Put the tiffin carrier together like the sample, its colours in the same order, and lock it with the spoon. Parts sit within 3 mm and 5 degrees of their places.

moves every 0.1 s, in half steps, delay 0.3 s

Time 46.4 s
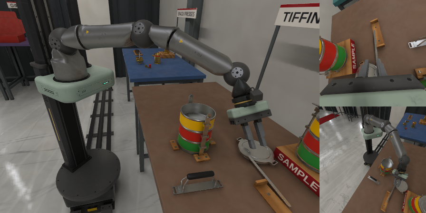C529 R579589349528580447404526488023e486518423

R500546500
R500534500
R500520500
R500510500
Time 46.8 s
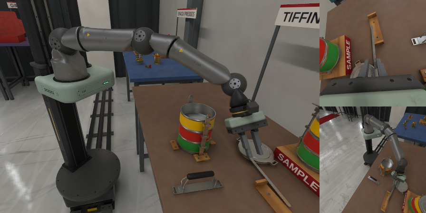C529 R579598349528580447404526488023e487526422

R500504500
hold
hold
R502500499500500500477
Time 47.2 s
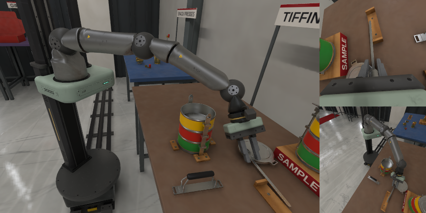C529 R579601349528580447404526488023e487528421

hold
R500500500
hold
hold
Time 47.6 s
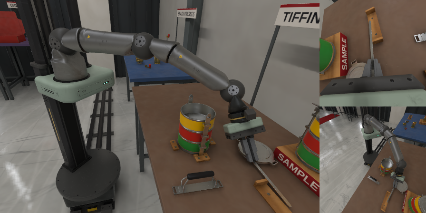C529 R580601349529580447404526488007e487528421

hold
R500494500
R500488500
R500472504
R499458510500502500500
R498448524499504503500
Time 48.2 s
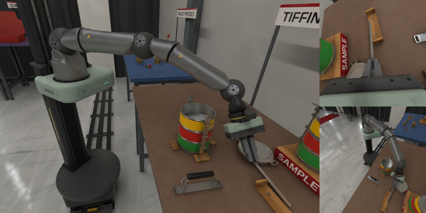C529 R580601349529580447404526488007e487528421

R497450543500506504500
R496460569501510506500
R492472586502514508500
R490486598501516509500
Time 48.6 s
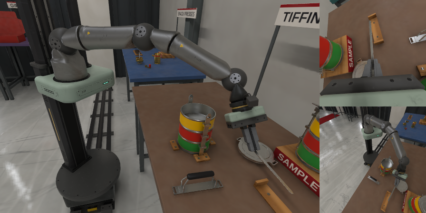C529 R579591353527580447404525489007e487520425

R488494604501516509500
R485500606503516510500
R482500605503516510500
R480502606502516508500
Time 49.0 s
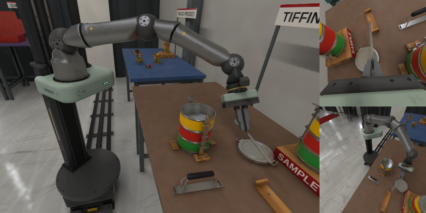C529 R578586373517582445402520500007e489513438

R476502606503516510500
R470502605503516510500
R470502605503516510500
R469506603505518509500
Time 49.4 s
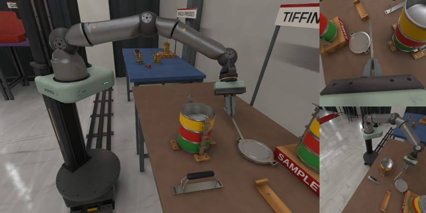C529 R573586399503584446402512514007e488510457

R466512598504516507500
R465526592502514508500
R468538585504514507500
R474552568504512507500
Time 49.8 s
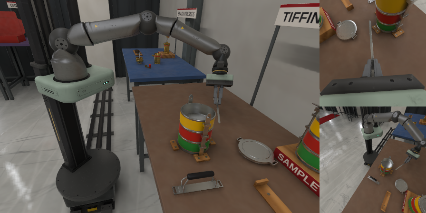C529 R567587420492585448403506525007e487510466

R479556551503508505500e500536523
R485552534e501532522
R490540519501502502500
R497528506
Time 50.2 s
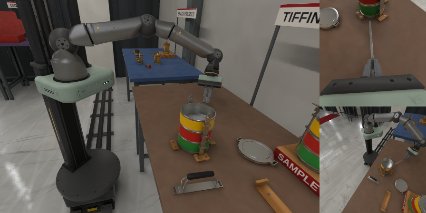C529 R560596437483586451406501534007e486513474

R500516500
R500508500
R500504500500500500516
hold
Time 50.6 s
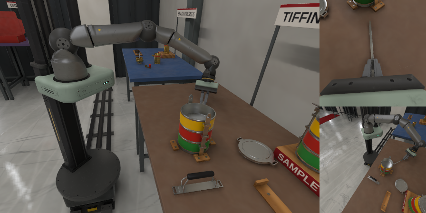C529 R559604440481586452407500536007e486519477

hold
hold
hold
hold
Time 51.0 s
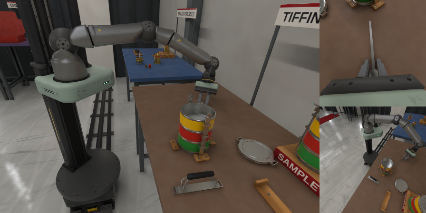C529 R559605440481586452407500536023e486520477

hold
R502490499
R501478497
R505462488502496499500
R508448477502490499517
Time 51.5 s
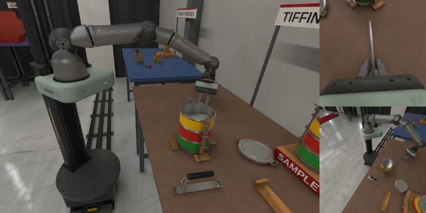C529 R559605440481586452407500536023e486520477

R514440460503484501500
R521442444504478502500
R526456429503472501500
R529470421503468501500
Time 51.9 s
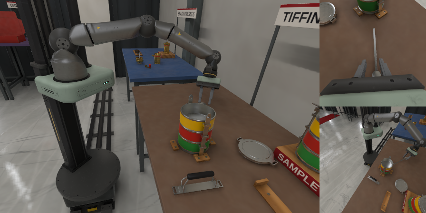C529 R561594435485587452404499529040e485511475

R532486415505466501500
R536496410505464501500
R536500410504462500500
R534500411504462500500
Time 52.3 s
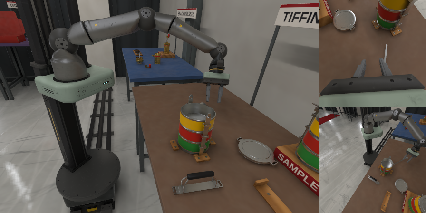C529 R566587421494588452400498509040e486506469

R534502411504464500500
R533506414504464500500
R532508419506464499500
R527510427505468497500
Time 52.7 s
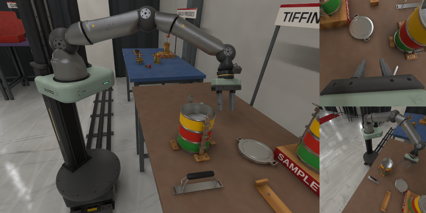C529 R574587400507590456402497480040e487506454

R521512444503476498500
R516510463502484499500
R509506479500490500500
R504502491
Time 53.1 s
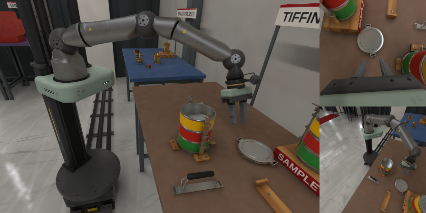C529 R580589383518591463410499456040e488510437

hold
hold
hold
R500508500
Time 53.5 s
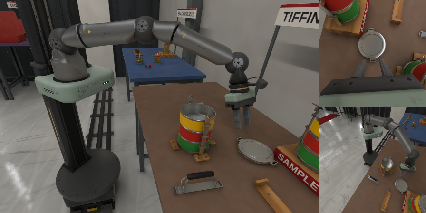C529 R582590379520591464413500450040e488515431

R500520500
R500534500502500499500
R501542502
R500546500
R500546500
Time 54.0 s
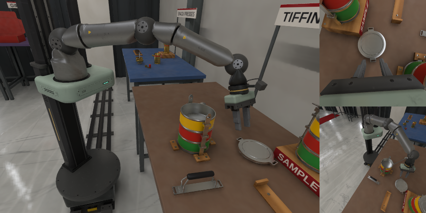C529 R582592379520591464413500450040e488516431

R500534500
R502522499
R502510499
R499506498
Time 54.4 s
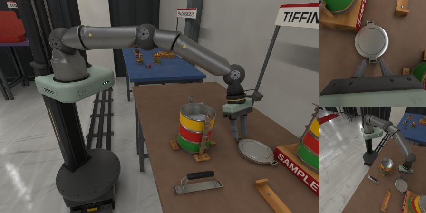C529 R582603379520591465413500451040e489523430

hold
R500500500500500500460
hold
hold
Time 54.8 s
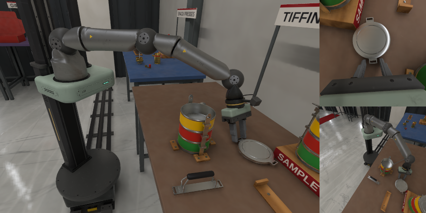C529 R582605379520591465413500450040e489525430

hold
hold
hold
R500492500
R500480500
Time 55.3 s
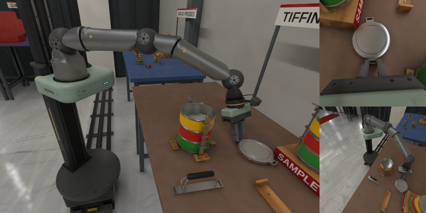C529 R582605379520591465413500450023e489525430

R498458501
R494440501
R484422505500502500500
R472414507500506500500
R455410510498508501500
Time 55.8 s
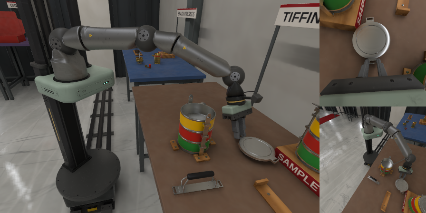C529 R582600379520591465413500450023e489521430

R441412511498508501500
R435418515500510500500
R430422515500512500500
R422432517501512502500
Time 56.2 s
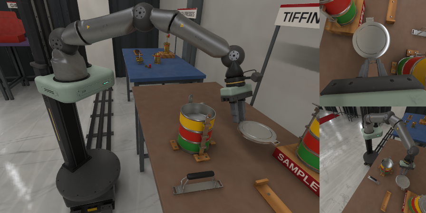C529 R575582380519591464411500454023e485501435

R416440518501512502500
R410456520500514500500
R406472522498514501500
R413486520499514503500
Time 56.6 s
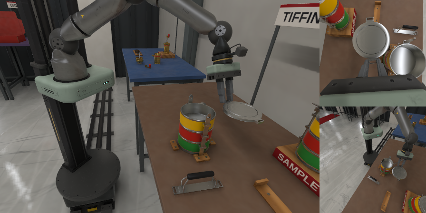C529 R560565384517591463408501461023e475478444

R426496515501512502500
R448502509500508500500
R467504507500506500500
R484504505
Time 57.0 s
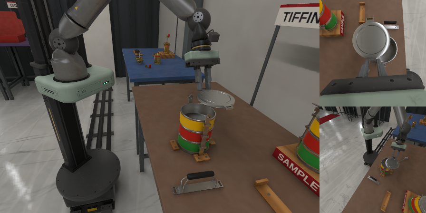C529 R540558389513591461404501470023e462463451

hold
hold
hold
hold
